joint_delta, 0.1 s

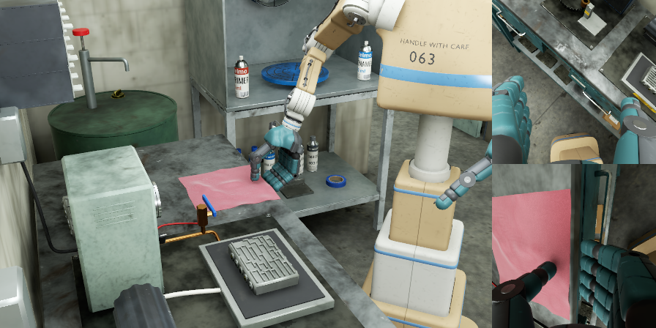R joints -49 39 130 8 -62 -116, 172 -481 10, 31 -31 -90, -64 63 -44, 40, tips 0 -44 180, 43 22 183, 14 22 183, -14 22 183, -43 22 183. L joints 27 10 113 20 -103 108, 595 175 248, 53 -21 -82, -6 -98 21, 156, tips 0 97 180, 43 -93 183, 14 -93 183, -14 -93 183, -43 -93 183. Torso joints 677. Camera 1656 127 837, -82 -38 -44, -41 91 -2

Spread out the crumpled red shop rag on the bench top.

R514562501580473519497t500500500i500497500m500497500r500497500l500497500 L500501500501500500500
